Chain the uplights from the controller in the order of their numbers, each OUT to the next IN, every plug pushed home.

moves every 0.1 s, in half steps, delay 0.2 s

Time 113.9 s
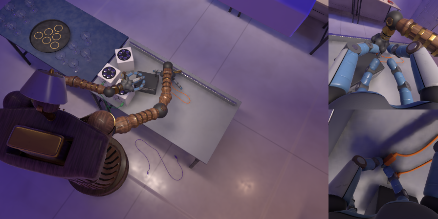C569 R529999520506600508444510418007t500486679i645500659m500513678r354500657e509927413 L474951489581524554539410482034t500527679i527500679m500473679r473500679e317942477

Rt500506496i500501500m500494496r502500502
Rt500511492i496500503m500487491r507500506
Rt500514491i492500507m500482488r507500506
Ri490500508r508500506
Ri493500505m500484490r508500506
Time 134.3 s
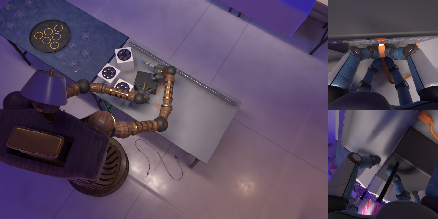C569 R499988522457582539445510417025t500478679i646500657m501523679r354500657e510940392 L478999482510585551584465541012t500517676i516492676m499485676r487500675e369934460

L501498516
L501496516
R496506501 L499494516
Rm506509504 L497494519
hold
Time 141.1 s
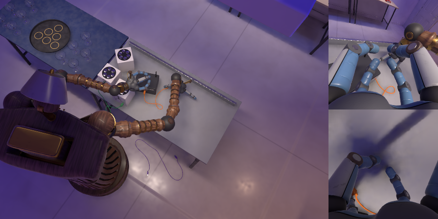C569 R557999488521598499456509411024t500478679i646500657m500522679r354500657e521925388 L485952490582525551539410481034t500527679i527500679m500473679r474500679e326937479

R521496478
R521496478
R519494481
R508480488
R498464498500502500500
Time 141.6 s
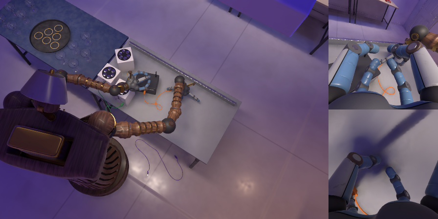C569 R564999482521598499456509411024t500478679i646500657m500522679r354500657e523924384 L485952490582525551539410481034t500527679i527500679m500473679r474500679e325937479

R486456511502514502500
R475456518507528503500
R464470528509548507500
R455484536512564510500e485512541
R450494539510570511500
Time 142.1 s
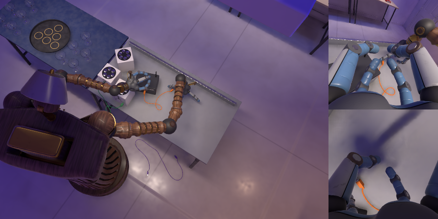C569 R561999485519598500442511419024t500478679i646500657m500522679r354500657e523923385 L485952490582525551539410481034t500527679i527500679m500473679r474500679e325937479

R452496539510570511500
R452496539508570511500
R452496539506570509500
R453496536506568509500
R455498534504564510500e480508540
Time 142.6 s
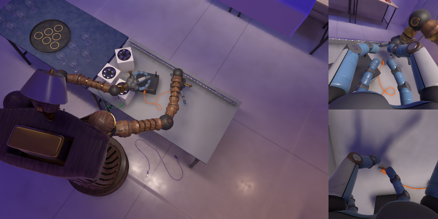C569 R548999496508600499404507475024t500478679i646500657m500522679r354500657e517929395 L485952490582525551539410481034t500527679i527500679m500473679r474500679e326937479

R466496528503552508500e486504537
R475496520501536506500
R485498509500518502500
hold
hold
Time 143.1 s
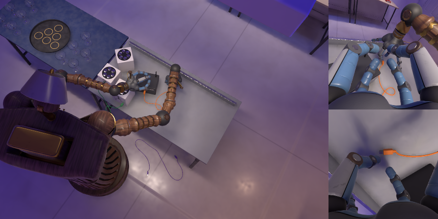C569 R538999503500600500403500523024t500478679i646500657m500522679r354500657e513931402 L485952490582525551539410481034t500527679i527500679m500473679r474500679e326937479

hold
R499498492500516500500
R502502486500536500500
R503506483502544502500
R504508487502544502500
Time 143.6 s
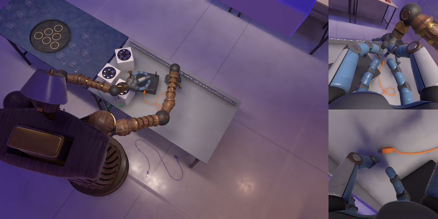C569 R539999502501600500405501532024t500478679i646500657m500522679r354500657e512933400 L485952490582525551539410481034t500527679i527500679m500473679r474500679e326937479

R509514490500546500500
R512518496498546500500
R510522498500540500500
R508526499500532500500
R506524499500520498500e494498515
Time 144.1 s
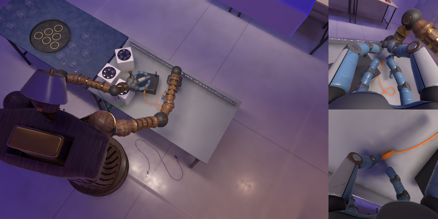C569 R541999500499600500428499569024t500478679i646500657m500522679r354500657e509937400 L485952490582525551539410481034t500527679i527500679m500473679r474500679e326937479

R502520500500508498500
R500516498
R498514498502500500500t500502500m500497500
R498508498t500504500m500495500
Rt500504500m500495500
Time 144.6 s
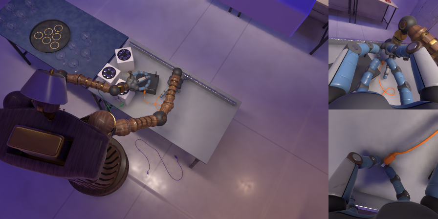C569 R543999500499600500438500578024t500478679i646500657m500522679r354500657e508938402 L485952490582525551539410481034t500527679i527500679m500473679r474500679e326937479

Rt500504500m500495500
Rt500504500m500495500
Rt500504500m500495500
Rt500504500m500495500
Rt500504500m500495500
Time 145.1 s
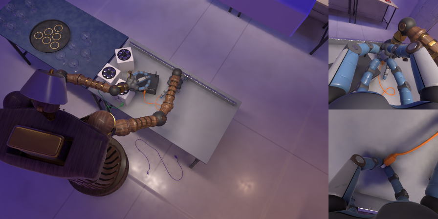C569 R543999500499600501438499578010t500485679i646500657m500514679r354500657e508938402 L485952490582525551539410481034t500527679i527500679m500473679r474500679e326937479

Rt500501500m500499500
Rt500505497i499500501m500492495r502500502
Rt500510493i497500503m500484489r506500505
Rt500513491i493500505m500480486r508500507
Ri492500506m500481488r508500506
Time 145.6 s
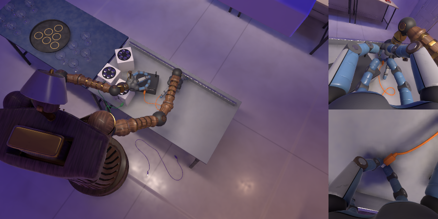C569 R543999500499600501438499578004t500487679i645500658m500511679r354500658e508938402 L485952490582525551539410481034t500527679i527500679m500473679r474500679e326937479

Rt500513492i492500506r508500506
Rt500513493i493500505r508500506
Ri492500505r508500505
Ri492500505r508500505
R498494498i493500504r507500505
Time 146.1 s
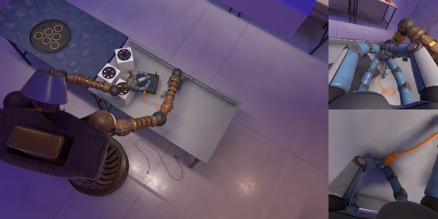C569 R543999500499600500438499578002t500488678i634500666m500510678r367500668e508938402 L485952490582525551539410481034t500527679i527500679m500473679r474500679e326937479

R498480498i495500503r508500505
R495460497i495500503r505500503
R489444494505496503500i496500503r499500499
R481436493513490508500i496500503r499500499
R470432493523480514500i495500503r501500500
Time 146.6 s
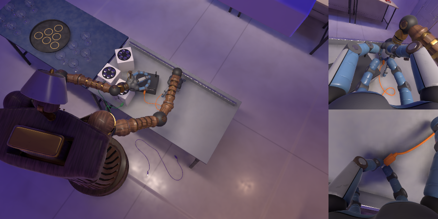C569 R542999500499600501437499578002t500488678i625500671m500510678r378500675e509938399 L485952490582525551539410481034t500527679i527500679m500473679r474500679e326937479

R461428496532472521500i494500503e505516446
R457430499538470522500i494500503r504500502e499520445
R460432503542470519500i495500503r504500502e492524451
R458434503546470519500
R458434501545470517500
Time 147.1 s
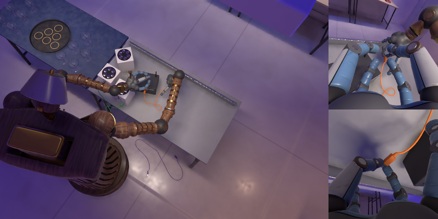C569 R533994500481595526425470558002t500488678i618500676m500510678r379500675e510944383 L485951490582525551539410481034t500527679i527500679m500473679r474500679e326937479

R458434501547470514500r502500501
R455434499549472514500 L500498500
R453436500551476512500 L511506502500500498500
R453436500552478509500 L523516504
R455438499552480507500 L532526509
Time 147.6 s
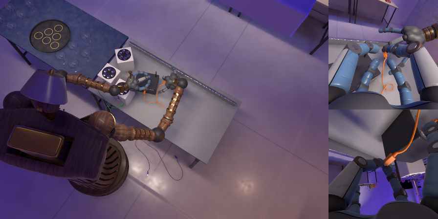C569 R521975501459573555420442517002t500488678i615500677m500510678r382500677e502954373 L485952491582524551539410481034t500527679i527500679m500473679r474500679e326937479

R460440501550482506500e463532488 L537530512
R465452500541486505500 L532524509
R474464500531492505500 L523516506
R484480501517496503500 L509508503
R492492499
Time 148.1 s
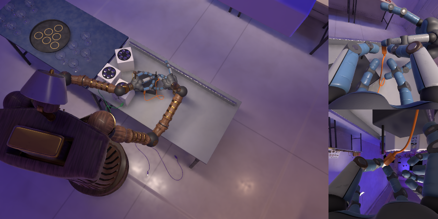C569 R510960502445543572424439478002t500488678i615500677m501510678r383500677e492963369 L495959493582524551538410481034t500527679i527500679m500473679r474500679e334938476

hold
hold
hold
Rm497482488r501500500
L500500498502502498500
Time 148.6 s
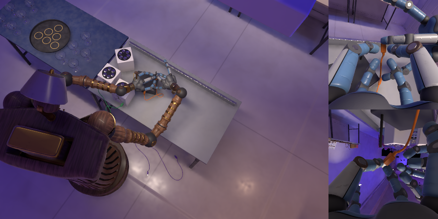C569 R509958502444539573425439475002t500488678i615500677m501510678r383500677e491963370 L495960494582524551538410481034t500527679i527500679m500473679r474500679e335938476

L504508499504500489500
L511516502507500483500
L512522502510500478500
L513522504510502476500
L515520504509506480500
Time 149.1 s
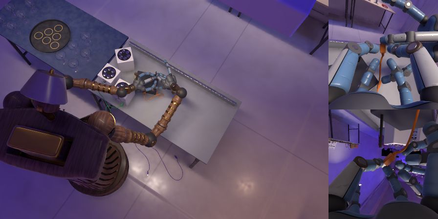C569 R509958502444539573425439475002t500488678i615500677m500510678r384500677e491963370 L498962495585512552528407476034t500527679i527500679m500473679r474500679e335946469

L515516506504510487500
L515512504499510494500
L513506504496508503500
L512502502496504511500
L511502502496498513500r497498502
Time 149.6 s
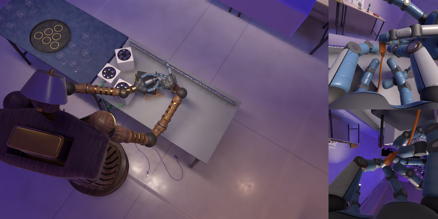C569 R510958502444539573424440474002t500488678i616496677m500510678r384500677e491963370 L503967496589504545518406473034t500527679i527500679m500473679r475502678e336950465

L506502501497496509500
L502500500501498504500r496497502
Lr496497501
hold
Lr495496501
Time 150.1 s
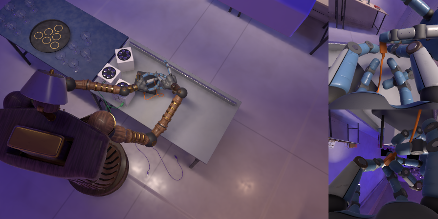C569 R510958502444539573424440473002t500488678i616495677m500510678r384500677e491963370 L504967496589511545524406475034t500527679i527500679m500473679r475501679e338945469

hold
hold
hold
Lr495496502
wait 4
L502500498502494502500t500497500i497500500m500503500r501498501
L504500499501490506500t500497499i496500499m500503499r503499499
L504500501501486508500t500494497i491500496m500508496r509500496
L504500501503484508500t500497500i497500500m500503500r503500500
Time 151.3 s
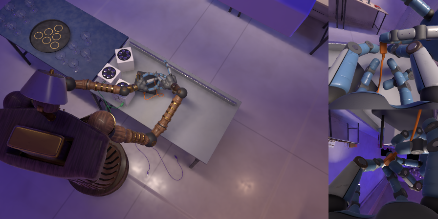C569 R510958502444539573424441473002t500488678i617494677m500510678r384500677e491963370 L504967496588513546526407476031t500525679i526500679m500475679r475500679e339944470

L502500502503488506500t500497499i495500498m500503499r502499499
Rt501513491m498483489r501500500 L500500500t500494497i490500495m500507497r503499498
Lt500491495i485501492m500511494r508498496
Lr505498498
Lt500492496i487503493r502498500
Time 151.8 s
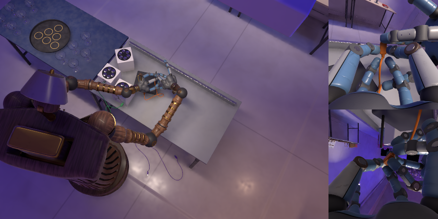C569 R510958502444539573424440473002t500488678i616495677m501510678r384500677e491963370 L505968497584517552532408477020t500522678i522499678m500482676r484501675e343942470

Li488502494m500504498r504499498
hold
hold
R498498498500500500500t501513492m496483489
hold
hold
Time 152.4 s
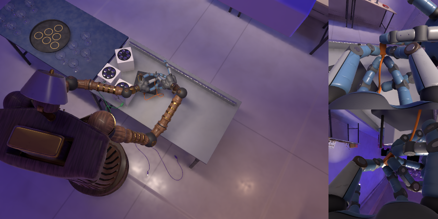C569 R509959502443539573424441473002t500488677i615497677m501510678r385500677e491963370 L505968497583517553533408477015t500521677i521498677m500486674r488501674e343942470

hold
R498496498500500500500
hold
hold
L498500500500498500500
hold
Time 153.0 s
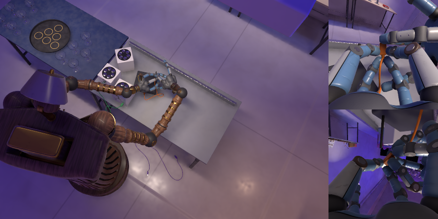C569 R510959502443539573424441472002t500488677i615498677m501510678r385500677e491963370 L505968497583516553533408477015t500521677i521498677m500486674r488501674e343942469

Rt500507496i500501500m498491495
Rt500501500i500501500m500499500
Rt500499500i500501500m500501500
Rt500499500i500501500m500501500
Rt500498499i500501500m499502499
Rt500498499i500501500m499503499
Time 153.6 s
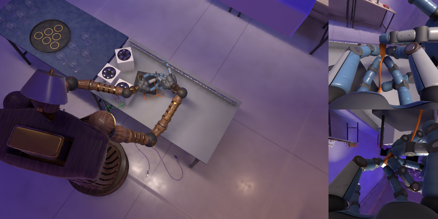C569 R510959502443539573424441472006t500486678i615497677m501512679r385500677e491963370 L505968497583517553533408478014t500521677i521498677m500486674r488501674e343942469

Rt500492500i511502494m499509500r487500494
Ri515503492r483500491 L498498498
Rt500496501i528504482r483500490
Rt500499501i522503485m500503501r484500489 Lt500496499i492503497m500500501r500499500
R499494492498502502500i519502485r486500490
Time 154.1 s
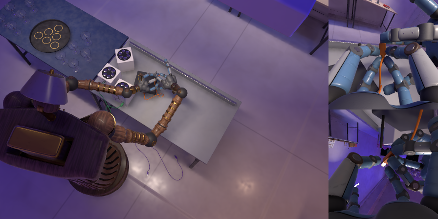C569 R510959502443539573424441472022t500478678i632499669m500520678r370500669e491963370 L505968497583517554533408478014t500520677i520497677m500486674r487500674e343942469

R505488483i506500495r489500492 Li492503496m500501500
R510482476498502500500i501499499r494500495 Lt500495497i491503495r502500499
R514482473
R516484473
R514486477r498500498
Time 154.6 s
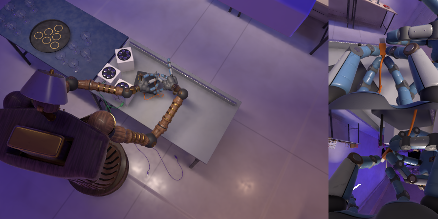C569 R512956498444539573424440475023t500478679i646500657m500521679r356500659e492963368 L505968497583517554533408478015t500520677i520497678m499485675r486500675e344943469

R508490485
hold
hold
R498498498r497500497
hold
L490500489498500502500
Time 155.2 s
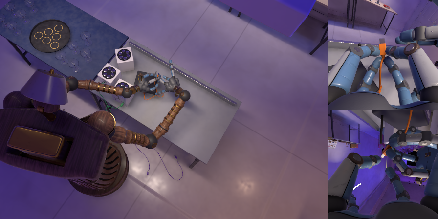C569 R515954495444539573424440475023t500478679i646500657m500521679r356500660e493963367 L505968497583517554533408478015t500520677i520497677m499485675r486500675e344943469

L479506473494498511500
L464512455489496520500
L454518441487496529500t500494498i491503496m501503499r503500499
R502492489 L447524428485498533500t500493497i489503495m501504498r505500498
R511484472499498496500 L445526426484496535500t500492496i488503494m501506497r506500497
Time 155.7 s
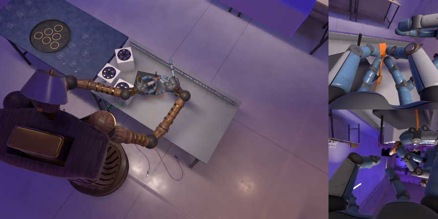C569 R515954495444539573425440474023t500478679i646500657m500521679r356500660e493963367 L498972488578531553545412485015t500520677i520497677m499485675r486500675e341940472

R500484465501492480500 L445526426482494538500t500492496i487503493r507500496
R470490468499484458500e511490482 L445526424482496538500
R436500482497478448500e506496487 L443526424482496536500m501506497
R412508495495476448500e497502496 L439524427484494535500
R397514505495476456500 L436522432486494535500
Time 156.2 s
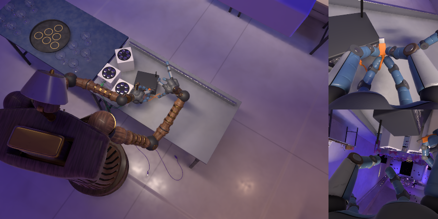C569 R510953488449553567414462466023t500478679i646500657m500521679r356500660e494962362 L484980468562562548571429500014t500520678i520496678m499486675r487501675e343937474

R394516510496478464500 L433520436485496533500
R392516512495482472500 L428518435485496531500
R393516514496484476500e487510516 L424516434487496529500
R393516514496484478500 L421512438488496526500
R393516514497484480500 L416512449490496524500
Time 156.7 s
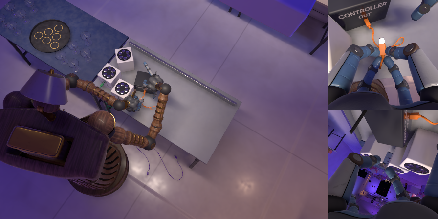C569 R482958489458571557414490450023t500478679i646500657m500521679r356500660e489965365 L465987449540583539587452511014t500520678i520496678m499486675r487501675e346938472

R393516516497486482500 L412512462491496522500
R393518518495486483500 L410514472491496522500e471522495
R399522515495486485500 L411514487493496517500
R411530513498486486500 L412516496496498513500
R437536509498490490500 L416518510498498511500
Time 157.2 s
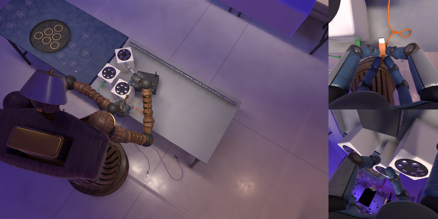C569 R454964493465580549421502439023t500478679i646500657m500521679r356500660e485967373 L441991439524591533594469517014t500520678i520496678m499486675r487501675e338943471

R470538501 L420520521
R493530497 L424524529
R500512498500500500500 L424532531498500502500t500493497i489504495m501504498r504499498e411508513
L428546530t500494498i490504496m501503499r503499499e410508507
R498498498 L436560527t500495498i491504496m501502499r502499499e421504501
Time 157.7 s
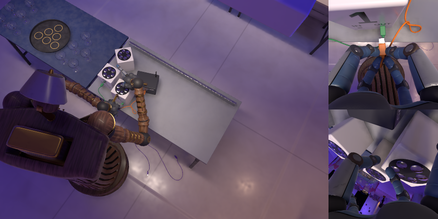C569 R445973494466582547424505435023t500478679i646500657m500521679r356500660e480970373 L419998444520593531595473518014t500520678i520496678m499486675r487501675e316945474

L456558526t500494497r503500499e441500500
L480542526i490504495m501503499
L499522529
L507508527
L507500519
